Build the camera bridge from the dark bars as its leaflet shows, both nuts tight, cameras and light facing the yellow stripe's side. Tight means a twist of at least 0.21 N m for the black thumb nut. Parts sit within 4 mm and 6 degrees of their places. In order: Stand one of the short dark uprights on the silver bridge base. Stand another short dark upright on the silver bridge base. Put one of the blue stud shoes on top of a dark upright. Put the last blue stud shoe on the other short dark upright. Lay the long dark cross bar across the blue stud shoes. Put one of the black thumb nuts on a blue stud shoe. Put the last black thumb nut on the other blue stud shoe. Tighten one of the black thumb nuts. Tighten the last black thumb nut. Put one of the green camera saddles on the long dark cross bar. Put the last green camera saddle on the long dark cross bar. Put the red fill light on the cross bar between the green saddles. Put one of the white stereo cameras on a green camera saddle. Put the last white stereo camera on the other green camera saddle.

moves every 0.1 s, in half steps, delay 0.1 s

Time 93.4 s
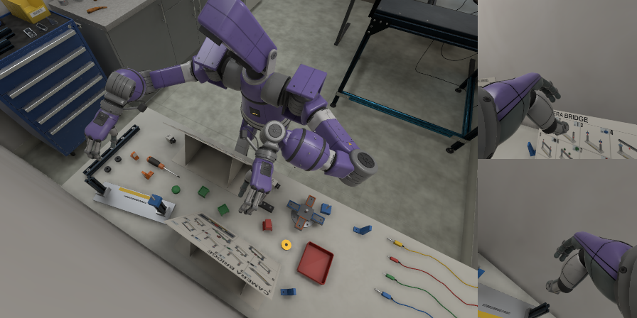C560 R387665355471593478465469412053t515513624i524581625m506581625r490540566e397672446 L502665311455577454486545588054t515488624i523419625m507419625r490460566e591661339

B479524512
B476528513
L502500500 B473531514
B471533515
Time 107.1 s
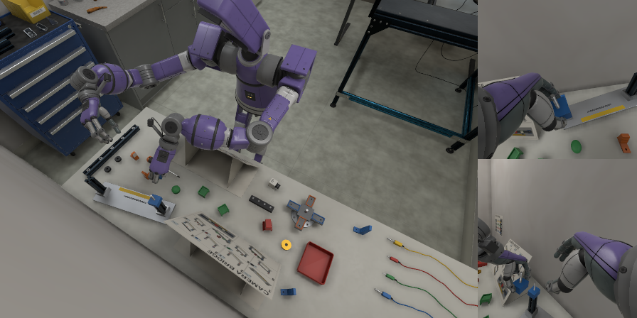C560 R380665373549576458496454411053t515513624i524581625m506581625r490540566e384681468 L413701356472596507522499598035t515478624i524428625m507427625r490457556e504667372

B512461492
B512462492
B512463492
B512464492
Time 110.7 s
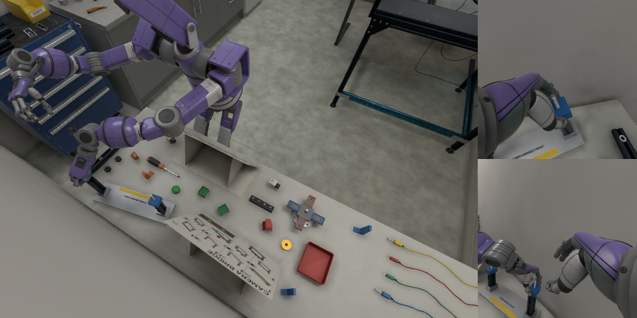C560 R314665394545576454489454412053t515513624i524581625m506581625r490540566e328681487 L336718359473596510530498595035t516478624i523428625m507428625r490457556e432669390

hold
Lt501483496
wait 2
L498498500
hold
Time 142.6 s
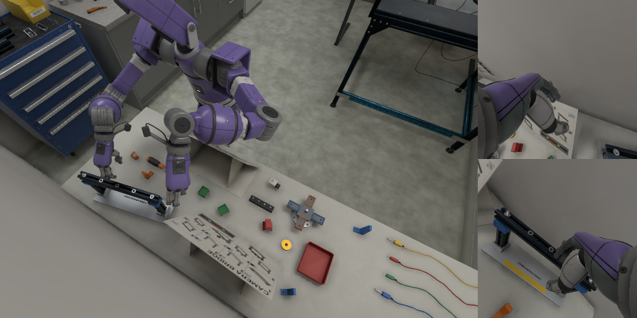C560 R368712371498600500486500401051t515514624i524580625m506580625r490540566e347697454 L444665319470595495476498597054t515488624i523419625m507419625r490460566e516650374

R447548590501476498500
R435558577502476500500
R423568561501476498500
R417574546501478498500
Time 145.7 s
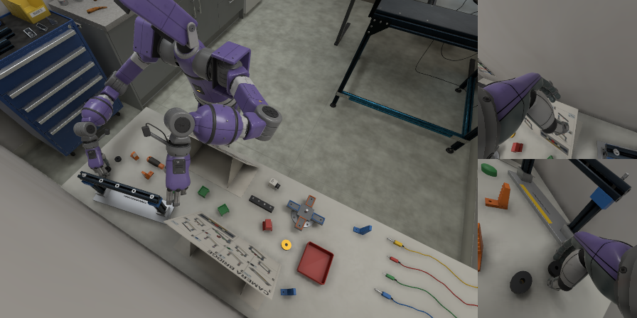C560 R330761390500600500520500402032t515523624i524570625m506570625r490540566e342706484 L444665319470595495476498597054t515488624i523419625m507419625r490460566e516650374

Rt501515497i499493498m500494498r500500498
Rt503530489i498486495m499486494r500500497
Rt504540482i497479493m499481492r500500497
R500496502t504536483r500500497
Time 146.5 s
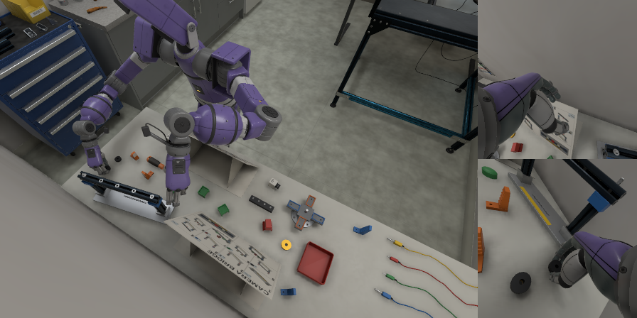C560 R330756390500600500521500402022t516530623i524567625m506565624r490541560e340705484 L444665319470595495476498597054t515488624i523419625m507419625r490460566e516649374

R500464500t501517495i499489497m500493497
R500472500t501515496i498490498m500493498r500501498
R500482500t501514496i499491498m500494498r500501498
R500492500t501514496i499492498m500495498
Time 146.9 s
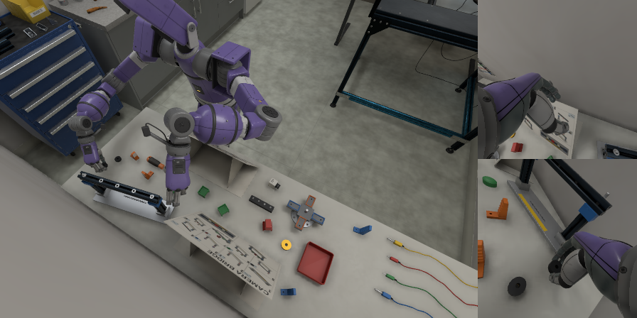C560 R330750390500600500520500402023t515529624i524567625m506566625r490542557e339703485 L444665319470595495476498597054t515488624i523419625m507419625r490460566e516649374

Rt501513496r500501499
Rt502514496
hold
R502498500t502517495i498490497m499493497
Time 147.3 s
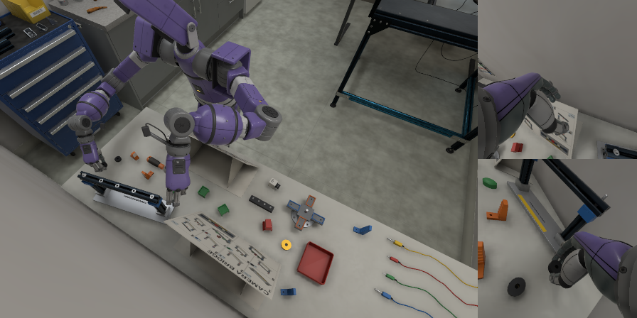C560 R330750390500600500520500402023t515529624i524567625m507566624r490543556e339703485 L444665319470595495476498597054t515488624i523419625m507419625r490460566e516650374

R510492499t502518495e495494503
R523484500t502519494i498488497m499491497
R545468499t502520494
R567452495
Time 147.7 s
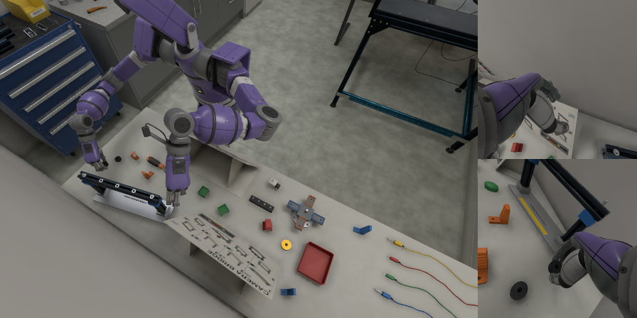C560 R337745390500600500520500402022t515529624i524567625m506565624r490543556e338702486 L444665319470595495476498597054t515488624i523419625m507419625r490460566e516650374

R584440491t502521493
R594434486t503523492i498487496m500491497
R598432479t503525491i498486495m500490496
R596436473i498485495m500489496
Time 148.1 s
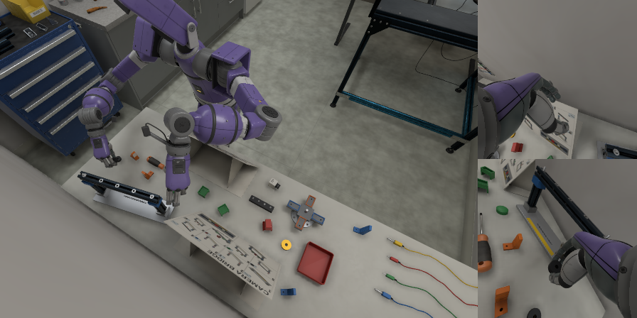C560 R357731386500600500520500402022t515529624i523567625m506565624r490543556e338702481 L444665319470595495476498597054t515488624i523419625m507419625r490460566e516650374

R599438466
R595440459t503524492i498486496m500490496
R593444451
R591450444500498500500t502522493i499487497m500491497
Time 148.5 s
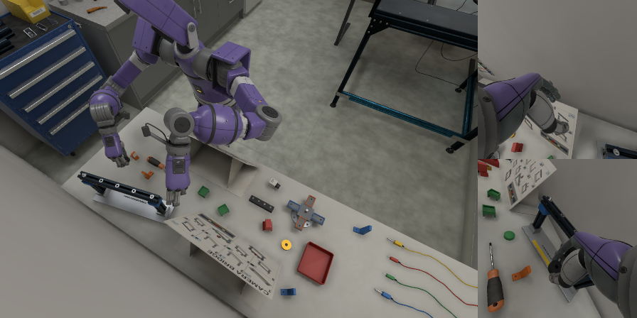C560 R378718377500600500520500402022t515529624i523567625m506565624r490543556e344701464 L444665319470595495476498597054t515488624i523419625m507419625r490460566e516650374

R587456436t502518495i499489497m500493498
R582458427t501513497i499491498m500495499
R580460417t501512497i499492498
R573464413m500496498
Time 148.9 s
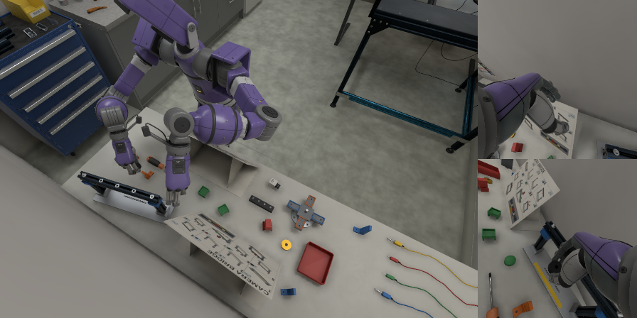C560 R394710363500600501521501402023t515528624i524567626m506565625r490543556e355696443 L444665319470595495476498597054t515488624i523419625m507419625r490460566e516650374

R567468408t501513496m500495498
R559476406t501514496
R548490413t501515496i498491498m500494498
R537504427t502517495i498490497m500493497e549456458
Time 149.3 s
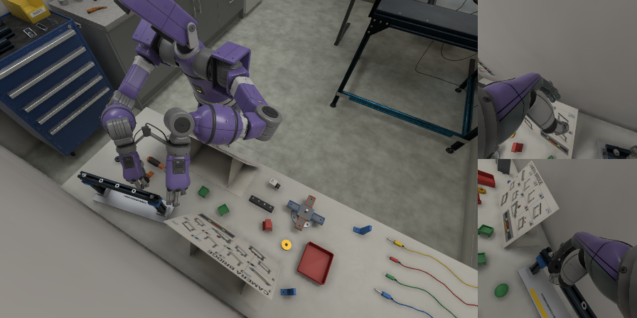C560 R408705341500600502521502402023t515528624i524567626m506565625r490543556e371686427 L444665319470595495476498597054t515488624i523419625m507419625r490460566e516650374

R524512448t502518495e528466474
R510514468e514480488
R500512485
Rt502516495m500494498
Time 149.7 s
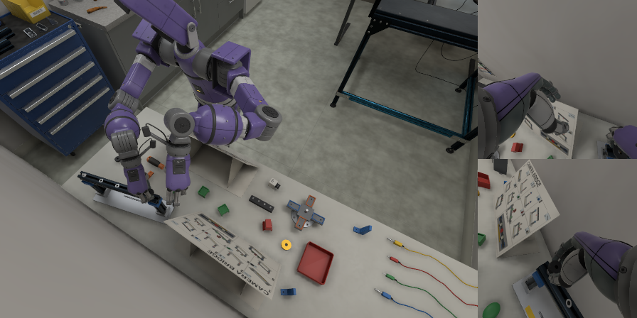C560 R410707335500600501521501402023t515528624i524566625m506565625r490543556e375680424 L444664319470595495476498597054t515488624i523419625m507419625r490460566e516649374

Rt502513497i499492498m500496499
hold
hold
R500502500
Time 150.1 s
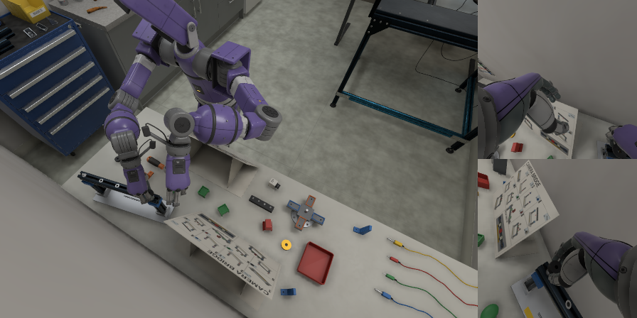C560 R410708335500600500521500402023t515528624i524566625m507565625r490543556e375681424 L444665319470595495476498597054t515488624i523419625m507419625r490460566e516649374

R500504500500498498500e492494500
R500506498501498496500e490492501
R498508499t501512497i499493498e492494500
R500512500501500498500e492496502
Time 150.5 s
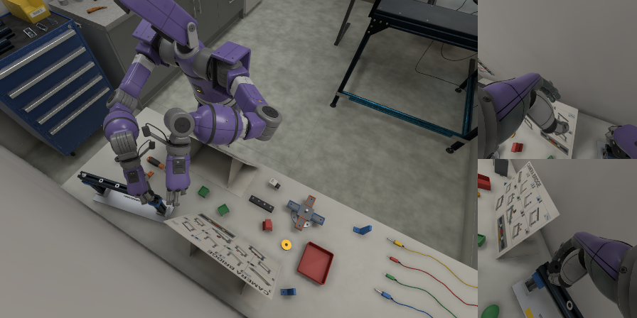C560 R410709335502600501522500402023t515528624i524566625m507565625r490543556e373680424 L444665319470595495476498597054t515488624i523419625m507419625r490460566e516650374

R500512500500500498500e492498502
R500514500e492498502
R500512500e494498501
R500510500
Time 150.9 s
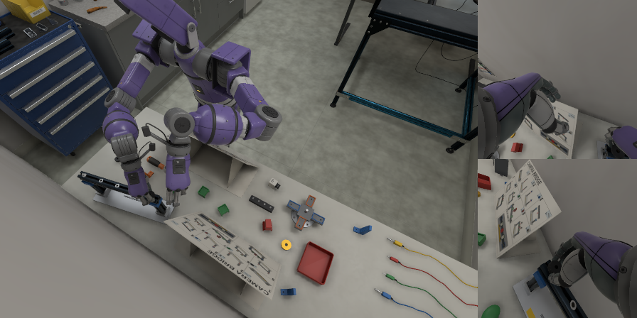C560 R410712335503600501522500402023t515528624i524567625m506565625r490543556e372679424 L444665319470595495476498597054t515488624i523419625m507419625r490460566e516650374

R500506500
R500506500t502513496
Rt502515496i498491498m500495498
Rt502518495i498490497m499494498
Rt503521494i498489497m499492497
Rt503521493
R500504500
R500502500t502516496i499491498m500494498
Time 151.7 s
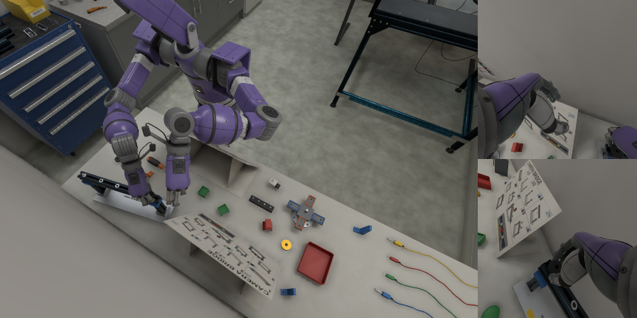C560 R410712335503600500522500402022t515528624i523567625m506565624r490543556e372679424 L444665319470595495476498597054t515488624i523419625m507419625r490460566e516650374

Rt501505499i500497499m500498499
R500502500t500499500i500501500m500501500
Rt500499500
Rt500499500i500502500m500502500
Rt500498500i500502500m500503500
Rt500494500i500506500m500506500r500499502
Rt500493500m500506501r500499505
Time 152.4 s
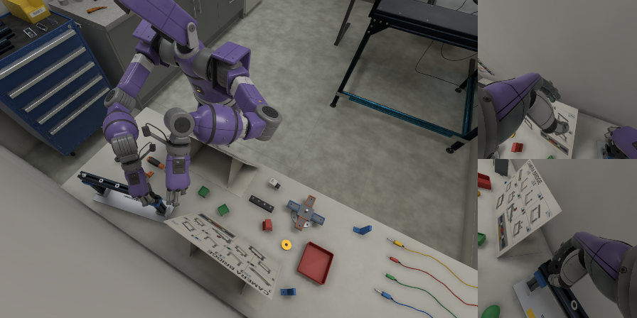C560 R410712335503600501522500402031t515524624i524571625m506569625r490543556e372679424 L444665319470595495476498597054t515488624i523419625m507419625r490460566e516650374

Rt500495500m500505501r500499505
Rt500498500r500499506
Rr500499505
Rr500499504
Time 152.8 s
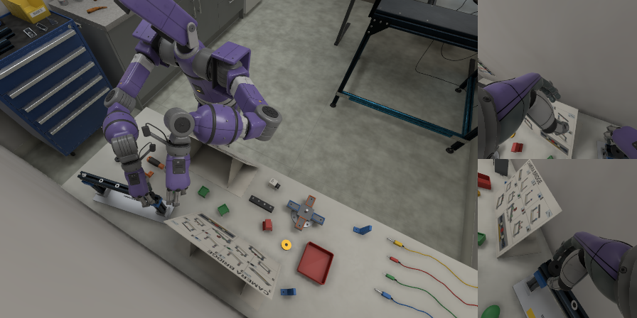C560 R410712335503600501522500402040t515519624i524574626m506574625r490541563e372679424 L444665319470595495476498597054t515488624i523419625m507419625r490460566e516650374

hold
Rm501500500
hold
R500498500t500498500i500503500m500503500
R500494500t500497500
R500486500m500503500
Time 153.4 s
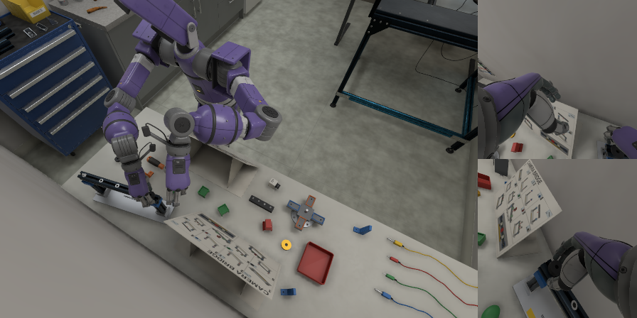C560 R410712335503600501522500402042t515518624i524576626m506575626r490540566e372679424 L444665319470595495476498597054t515488624i523419625m507419625r490460566e516650374

R498474500
R497462503t500498500i500502500m500502500
R485458512500506500500t500497500i500503500m500503500
R472464526500512500500
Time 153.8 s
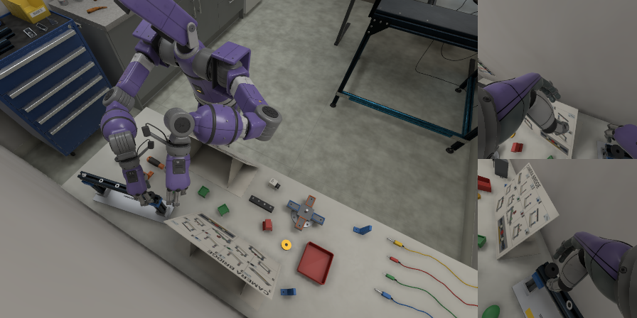C560 R409704336503600501520500402049t515515624i524579626m506579626r490540566e370676424 L444665319470595495476498597054t515488624i523419625m507419625r490460566e516650374

R453478543500520500500
R439490559500526500500
R431506569502530500500e431520553
R425518577502532501500
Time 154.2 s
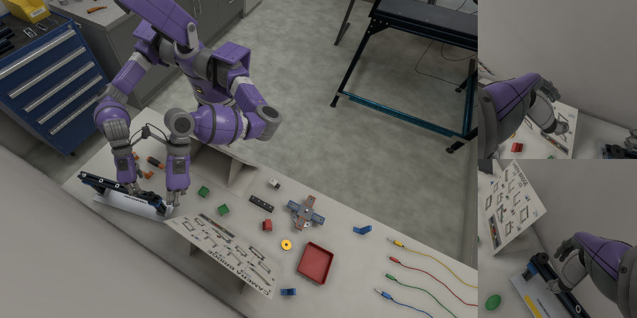C560 R397702348503600499502499400051t514514624i524580626m506580626r490540566e357679433 L444665319470595495476498597054t515488624i523419625m507419625r490460566e516650374

R423526578502532501500
R422530576502534501500
R424536575502534501500
R426542575502532500500
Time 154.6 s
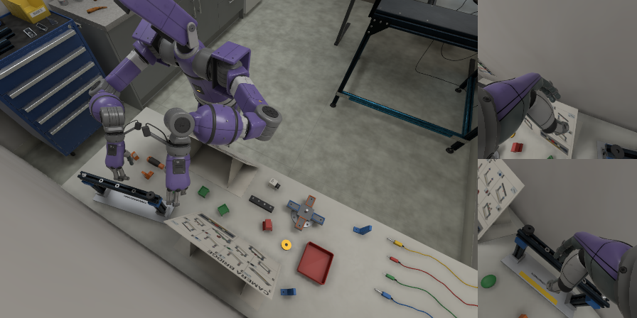C560 R380708365502600499477499403051t514514624i524580626m506580626r490540566e345686448 L444665319470595495476498597054t515488624i523419625m507419625r490460566e516650374

R426548575502532500500e456522579
R427552570502530501500
R431556567502530501500
R433558567502530501500
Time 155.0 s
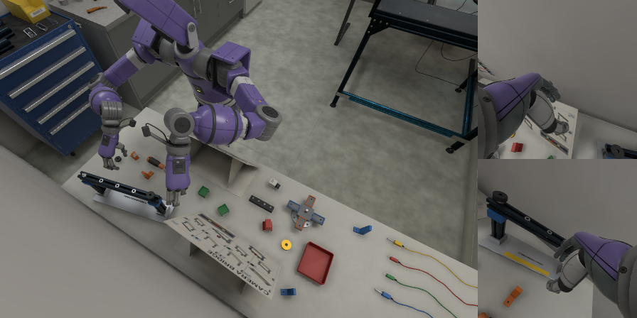C560 R364719380501600499455500411051t514514624i524580626m506580626r490540566e337691465 L444665319470595495476498597054t515488624i523419625m507419625r490460566e516650374

R433562567500530502500
R434566566500528502500
R438568563502526500500e488506573
R441568559502526500500e490502567
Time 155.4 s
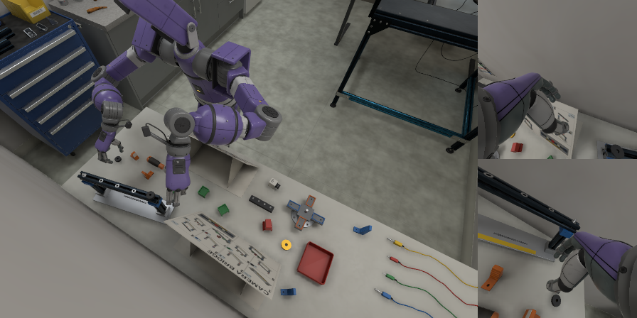C560 R352731393501600499439500421051t514514624i524580626m506580626r490540566e333694483 L444665319470595495476498597054t515488624i523419625m507419625r490460566e516650374

R447562551500524502500e496502557
R456554544500520502500
R469538531500512500500
R482524519500508500500
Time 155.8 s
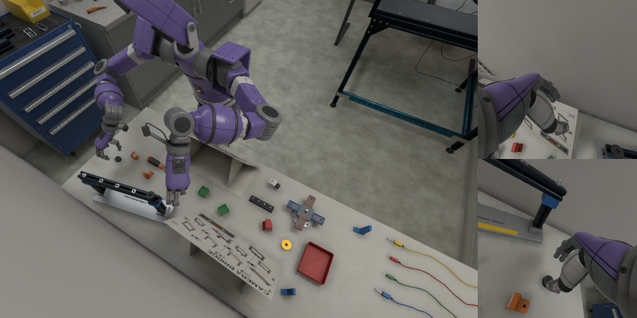C560 R340744404500600500427500432051t514514624i524580626m506580626r490540566e333694493 L444665319470595495476498597054t515488624i523419625m507419625r490460566e516649374

R492510508
hold
hold
R500506500t501503500i500497500m500497500
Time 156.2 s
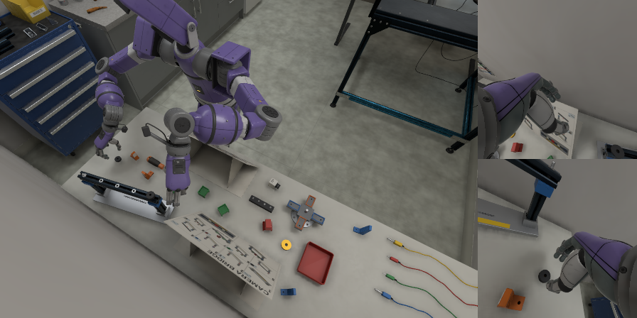C560 R339746405500600500425500434051t514514624i524580626m506580626r490540566e333694494 L444665319470595495476498597054t515488624i523419625m507419625r490460566e516649374

R500516500t501506500
R502528500t500502500i500498500
R502538500
R500546500
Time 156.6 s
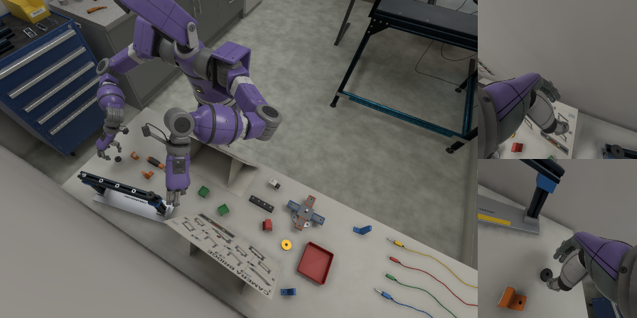C560 R339752405500600500425500433045t515517624i524577626m506577626r490540566e334697494 L444665319470595495476498597054t515488624i523419625m507419625r490460566e516649374

R500544500
R500540500
R500530500
R500518500
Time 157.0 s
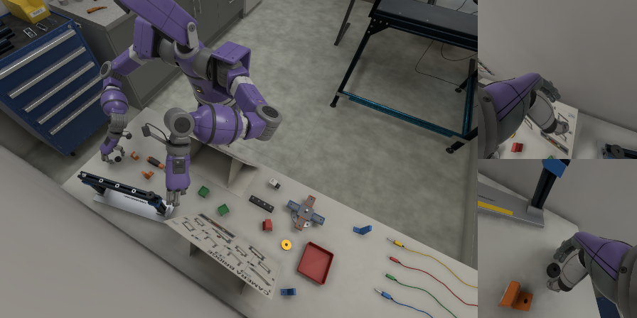C560 R339760405500600500425500433046t515516624i524577626m506577626r490540566e336700494 L444665319470595495476498597054t515488624i523419625m507419625r490460566e516649374

R500510500
hold
hold
Rt500502500i500497500m500497500
Rt500508500i500491500m500492500
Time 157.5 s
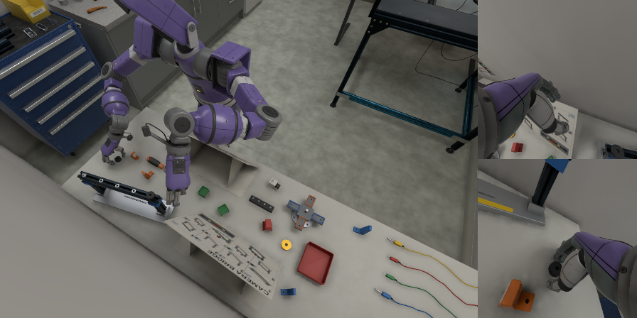C560 R339761405500600500425500433045t515516624i524577626m506577625r490540566e337700494 L444665319470595495476498597054t515488624i523419625m507419625r490460566e516649374

Rt500511500i500488500m500488500
Rt500512500i500494500m500495500
R500504500t500504500i500495500m500495500
Rt500505500i500497500
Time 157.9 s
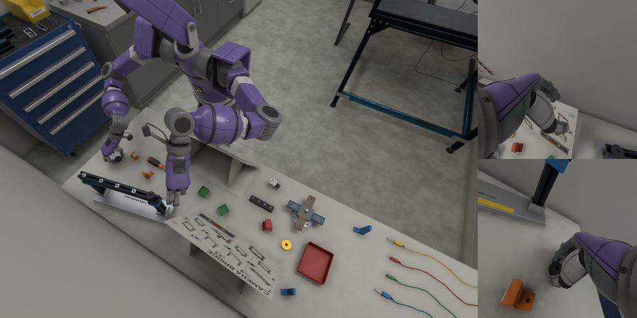C560 R339761405500600500425500433027t514525625i524566626m506567626r490540566e337700494 L444665319470595495476498597054t515488624i523419625m507419625r490460566e516649374

Rt501507498i500496499m500496499
Rt502522494i499490497m500491496r500500498
Rt504532488i498486495m499486494r500500497
R498498500t503528490i498488496m499488495
R498490500t503526491i498487496m499487495r500500497
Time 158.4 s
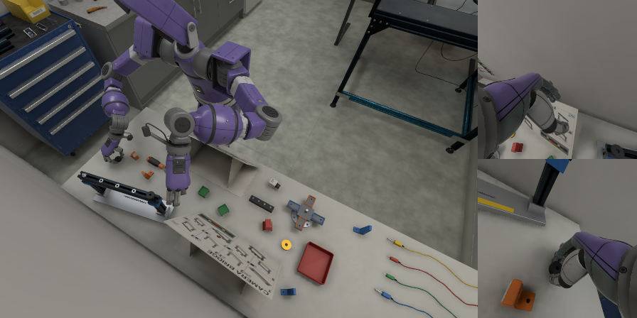C560 R339761405500600500425500433022t515528624i524564625m506565625r490540563e337700494 L444665319470595495476498597054t515488624i523419625m507419625r490460566e516649374

R500476500t502523492i498488496m500488495r500500497
R500466500t502521494i498489497m500489496
R500460500t502518495i498491497m500491497r500500497e487480497
R500462500t502516496i498492498m500492497
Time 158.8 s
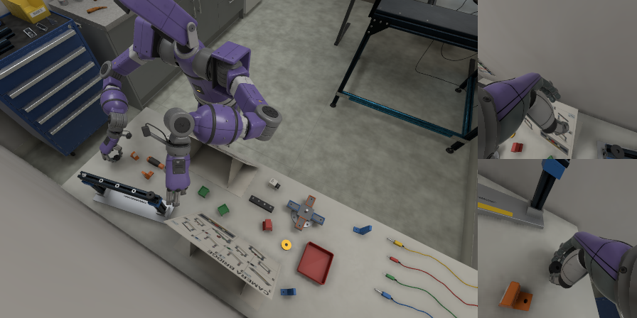C560 R339754405500600500425500433022t515528624i524564625m505565625r490540560e335698494 L444665319470595495476498597054t515488624i523419625m507419625r490460566e516650374

R498472500t502514496i498493498m501493497r500501497
R500482500t501512497m501494498
Ri499494498
Rt501513497i499493498r500501499
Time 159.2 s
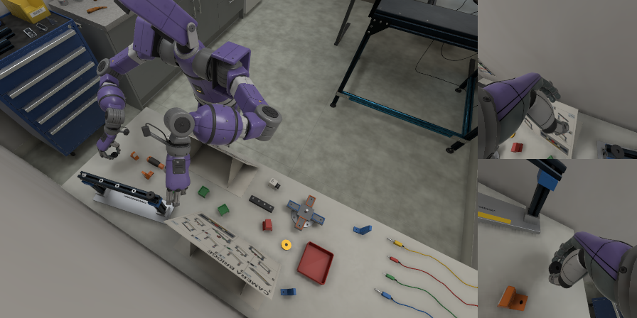C560 R339750405500600500425500433023t515527624i524564625m507566625r490541557e334696494 L444664319470595495476498597054t515488624i523419625m507419625r490460566e516650374

hold
hold
R500490494
R500476485
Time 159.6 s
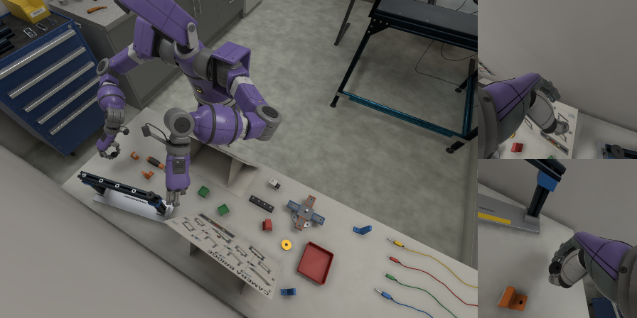C560 R339750405500600500425500433023t515527624i524564625m507566625r490542556e334696494 L444665319470595495476498597054t515488624i523419625m507419625r490460566e516650374

R499458473
R498440461
R497422449502498500500
R497412439
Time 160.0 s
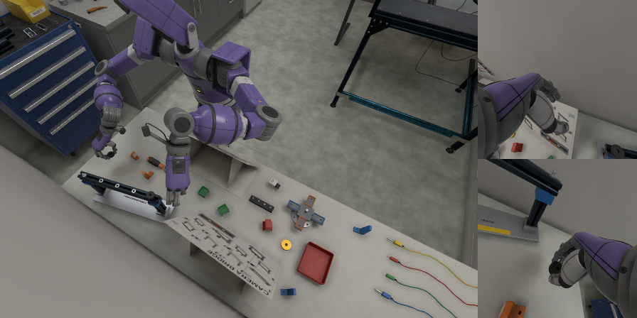C560 R339737397500600500426500433023t515527624i524564625m507566625r490542556e333694486 L444665319470595495476498597054t515488624i523419625m507419625r490460566e516650374

R495408433e500472426
R495412433500498500500e501466425
R496410429e507464422
R498418428
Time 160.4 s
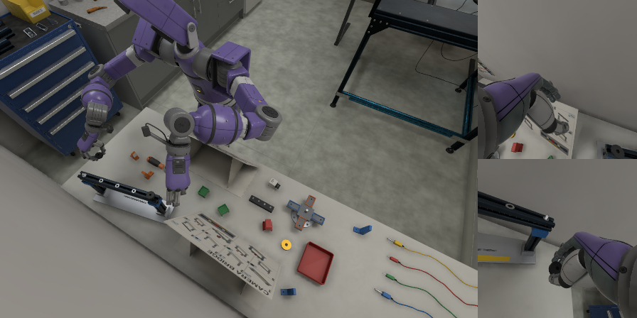C560 R338720384501600500426501432023t515527624i524564625m507566625r490542556e334687469 L444665319470595495476498597054t515488624i523419625m507419625r490460566e516650374

R497430424
R497446422498498500500
R496474427
R495494433499498502500
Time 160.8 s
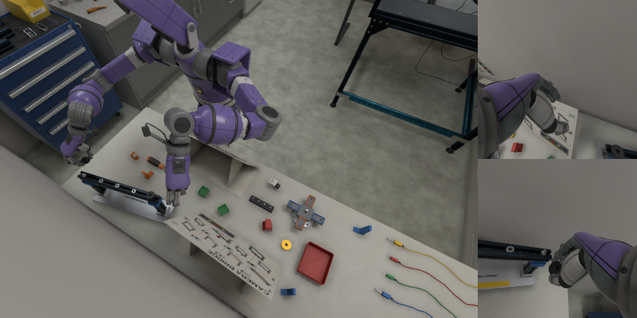C560 R337706367501600500427501432023t515527624i524564625m507566625r490542556e339681453 L444665319470595495476498597054t515488624i523419625m507419625r490460566e516650374

R496508453
R499510471
R498508486
hold
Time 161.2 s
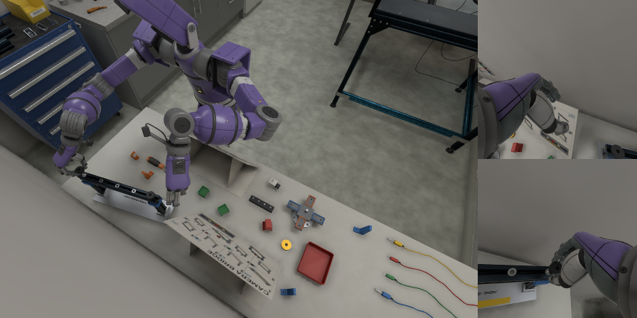C560 R337707358500600500428500431023t515527624i524564625m507566625r490542556e343680447 L444665319470595495476498597054t515488624i523419625m507419625r490460566e516650374

hold
hold
R500502500500500498500
R500506500
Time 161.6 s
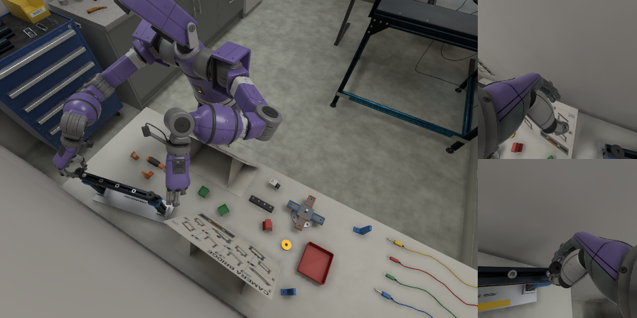C560 R337707358501600500428500431023t515527624i524564625m507566625r490542556e343680447 L444665319470595495476498597054t515488624i523419625m507419625r490460566e516650374

R498510500500500498500
R498512500499500496500
R500512500t501514496m499493497r499501500
R500512500
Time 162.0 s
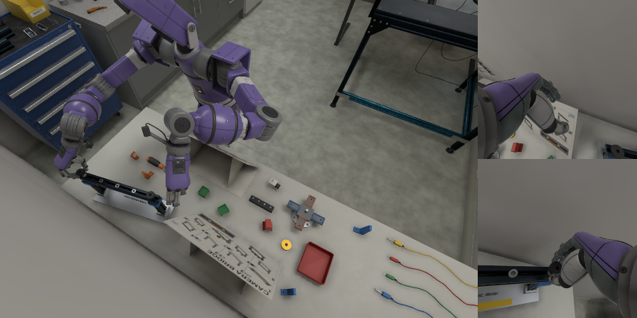C560 R337710358503600499428501431023t515527624i524564625m506566625r490543556e343681448 L444665319470595495476498597054t515488624i523419625m507419625r490460566e516650374

R500514500
R500514500t501516496m500492497
R500510500t501518495i499491498m500491497
R500508500t501519495
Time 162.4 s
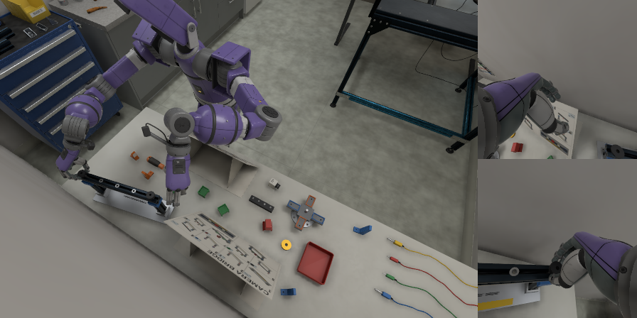C560 R337712358502600499428501431023t515527624i524564625m506565625r489543556e343682448 L444664319470595495476498597054t515488624i523419625m507419625r490460566e516650374

hold
Rt501518495
hold
Rt501516496i498493498m500493498
Rt501515496i498494498
R500504500t501514496
R500502500t501511498i499495499m500495499
Rt500504500i500498500m500498500
Rt500499500i501500500m500501500
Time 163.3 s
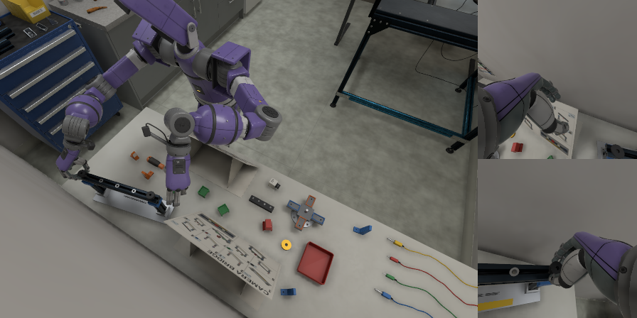C560 R337712358502600499428501431026t514525625i524565626m506566625r489543556e343682448 L444665319470595495476498597054t515488624i523419625m507419625r490460566e516650374

Ri500501500
Rt500499500i500502500m500502500
Rt500498500i500503500m500502500
Rt500495500i500508500m500506500r500499501
Rt500494500i500508500m500507500r500499505
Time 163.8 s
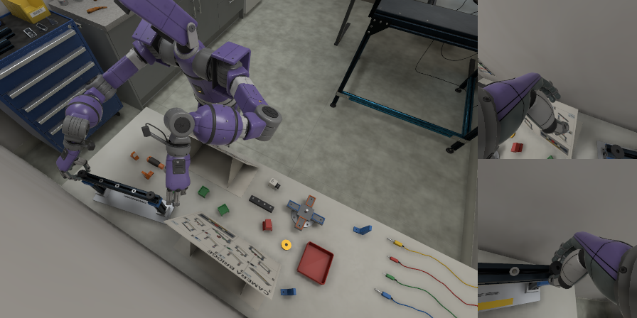C560 R337712358502600499428501431031t514523625i524569626m506569625r489543556e343683448 L444665319470595495476498597054t515488624i523419625m507419625r490460566e516650374

Rt501496500m500505500r501497507
Rr501498507
hold
Rr500500503
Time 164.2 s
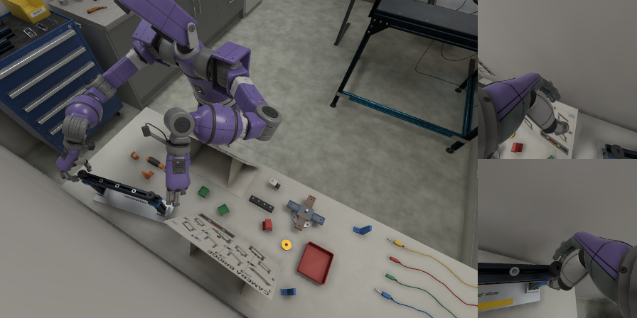C560 R337712358502600499428501431040t515519625i524574626m506574625r490540565e343683448 L444665319470595495476498597054t515488624i523419625m507419625r490460566e516650374

hold
hold
Rt500501500 L494502501500494498500t500495500i500505500m500505500
L487502505501486496500t501489499m500505499r500500499
L474506513502472493500t500498500i500501500m500502500r500500501
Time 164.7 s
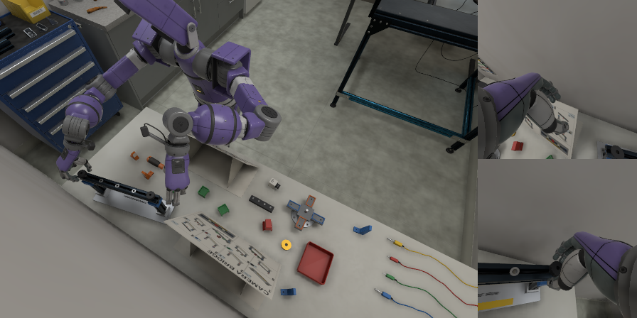C560 R337712358502600499428501431040t515519625i524574626m506574625r490540566e343682448 L443665320471596494471498596045t515483624i523423625m507423625r490460566e514649373

L461512518502460491500t500496500i500503500m500503500r500499500
L452520521503452489500t499502500i500501500m500501500r500500501e417472482
L444530525507444488500t500501500e404458488
L444538525507440488500m500499500e395458494
